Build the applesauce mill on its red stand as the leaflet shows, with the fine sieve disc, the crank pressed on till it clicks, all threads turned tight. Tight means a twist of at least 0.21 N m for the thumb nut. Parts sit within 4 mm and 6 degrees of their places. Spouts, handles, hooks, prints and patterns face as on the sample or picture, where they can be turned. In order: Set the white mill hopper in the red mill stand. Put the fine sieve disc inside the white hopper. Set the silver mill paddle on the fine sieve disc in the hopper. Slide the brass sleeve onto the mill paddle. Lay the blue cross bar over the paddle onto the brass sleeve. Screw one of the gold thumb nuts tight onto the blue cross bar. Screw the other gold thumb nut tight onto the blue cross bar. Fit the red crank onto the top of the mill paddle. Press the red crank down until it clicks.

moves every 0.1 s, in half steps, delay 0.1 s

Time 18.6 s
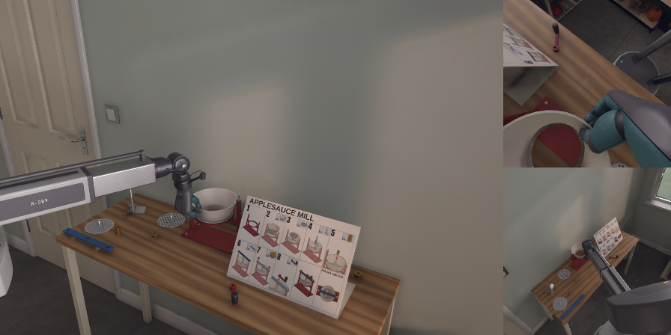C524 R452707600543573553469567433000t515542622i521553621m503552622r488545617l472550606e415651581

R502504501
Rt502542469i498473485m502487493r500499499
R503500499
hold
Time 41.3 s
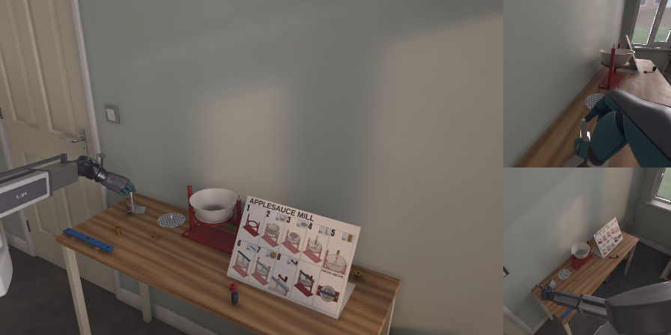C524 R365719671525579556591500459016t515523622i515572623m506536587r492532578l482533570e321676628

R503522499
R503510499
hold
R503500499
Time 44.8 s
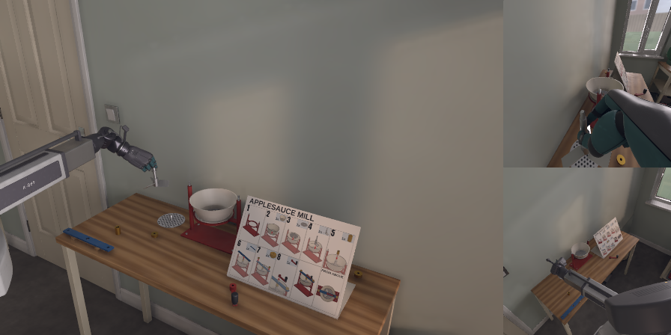C524 R401678651530579554587500451000t515537622i516559622m507533570r492529565l483531556e348644613

R562418467500518500500
R568424463501518498500
R577438459501518498500
R585450456500518500500
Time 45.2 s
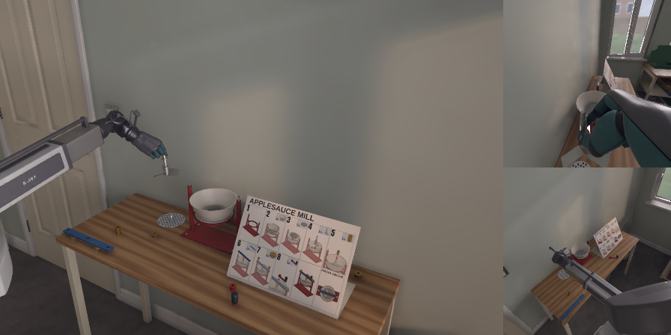C524 R415662644536579550580501440000t515537622i516559622m507533570r492529565l483531556e359629612

R588460453500518500500
R589468451501516498500
R592476450501516498500
R592482450500518500500
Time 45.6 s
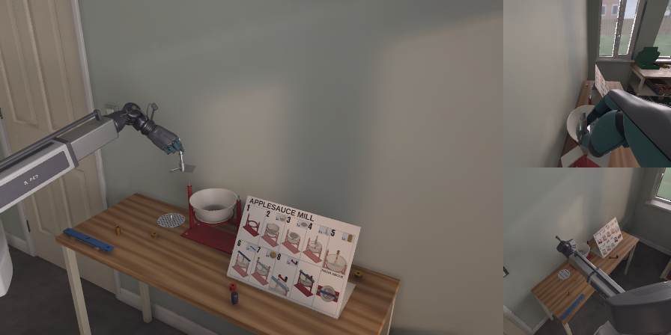C524 R434654633542579545572501431000t515537622i516559622m507533570r492529565l483531556e374621609

R593492448498518499500
R594502449498514499500
R588524453501510498500
R575552458
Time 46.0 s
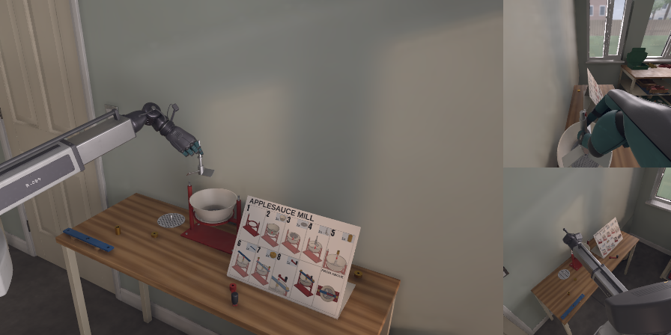C524 R454653622547579539564501423000t515537622i516559622m507533570r492529565l483531556e392619605

R552578469
R528596482
R512604493
R504606497
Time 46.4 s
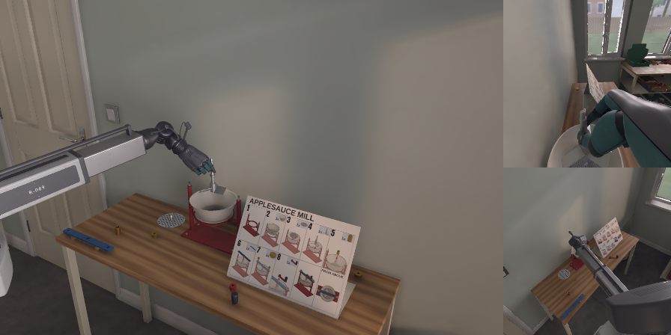C524 R464671616548579539563501422000t515537622i516559622m507533570r492529565l483531556e402633600

R501588498
R501556498
R501526498
hold
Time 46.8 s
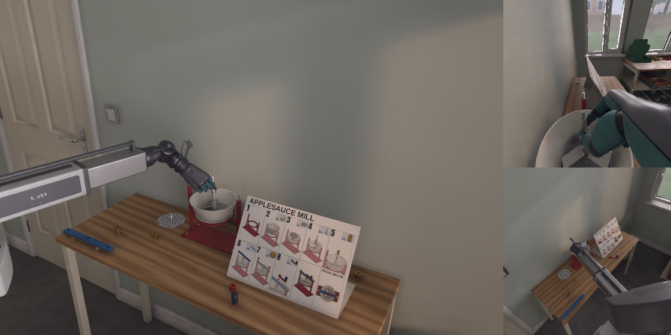C524 R464687616548578539563500422000t515537622i516559622m507533570r492529565l483531556e402649600

hold
Rt503512496i501492498
hold
hold
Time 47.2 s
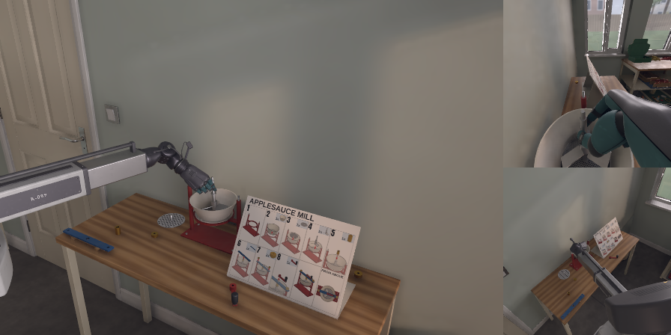C524 R464688616548579539563500422000t516537622i516559622m507533570r492529565l483531556e402650600

hold
hold
hold
hold
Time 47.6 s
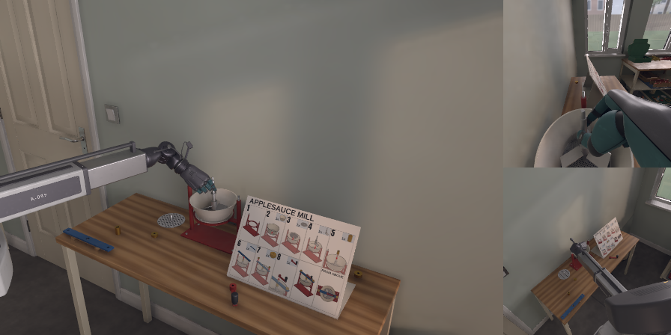C524 R464688616548579539563500422000t516537622i516559622m507533570r492529565l483531556e402650600

R497510501500494500500
R496520503500492500500
R499524502500494500500
R500524500
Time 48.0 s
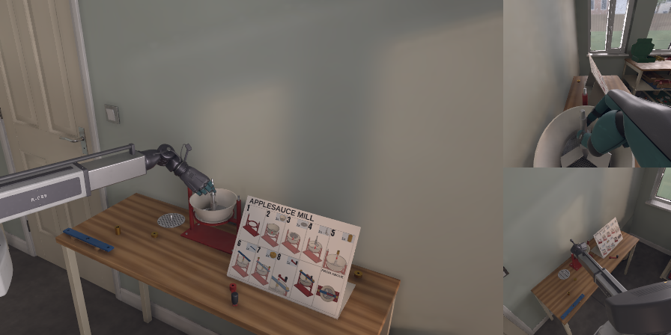C524 R463691617546579541566500425000t516537622i516559622m507533570r492529565l483531556e401652599

R501524498
R501522498
R501518498
R501514498
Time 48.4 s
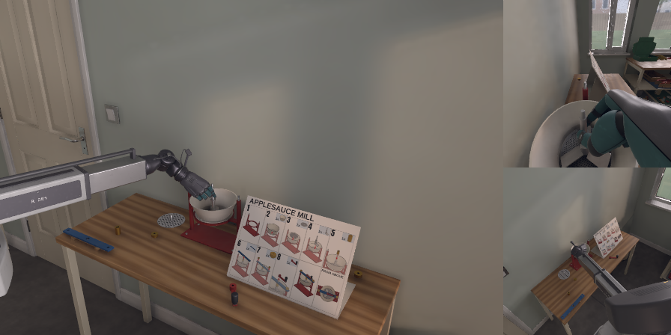C524 R463696617546579541566500425000t516537622i516559622m507533570r492529565l483531556e401656599

R503508499
hold
Rt500511495
R500502500
Rt500509497i501494499
Rt500503499i500498499r500500499
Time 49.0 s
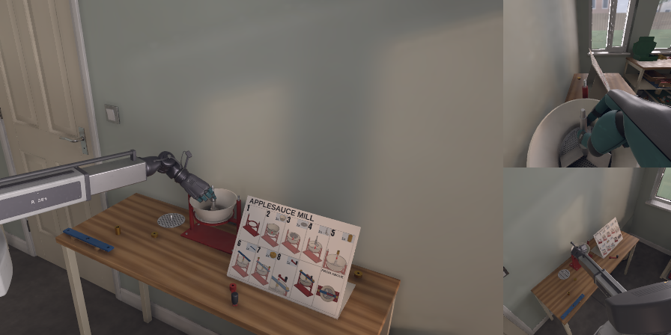C524 R463697617546579541566500425000t516538621i516559622m507533570r492529565l483531556e401658599

R503500499t500499500i500501500r500500499l499500500
R503498499r499500500l499500500
Rt500499500r499500500l501500500
R503496499t501499500i500501500r500500501l501500500
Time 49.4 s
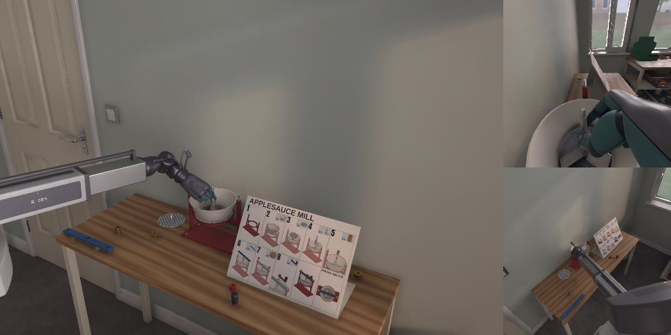C524 R463697617546579541566500425000t516536622i516561622m507533570r492529564l482531556e401658599

R503490499t500497500i499503500r501500500
R501470498t500493500i499507501m500500504r500500503l500500502
R501448498t499490500i499509501m500501505r500501505l500500508
R503438499t499489500i499510500m499502511r500501505l500501510
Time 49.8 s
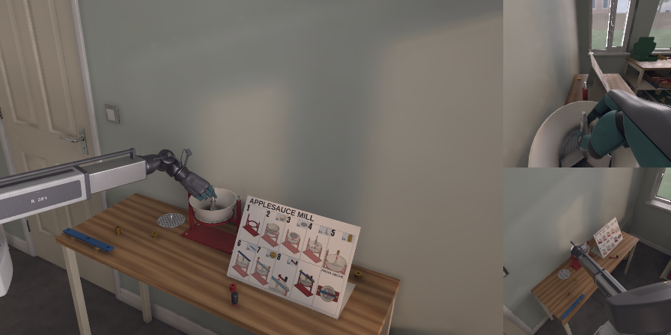C524 R463694617546579541566500425000t516533622i516564622m507533570r492528566l483531556e401655599

R498438499t499489500i500510500m500501506l500500506
R479444501m500500508r500501503l500500505
R458456505i500504500m500502507r499501503l500501506
R429480506500498500500
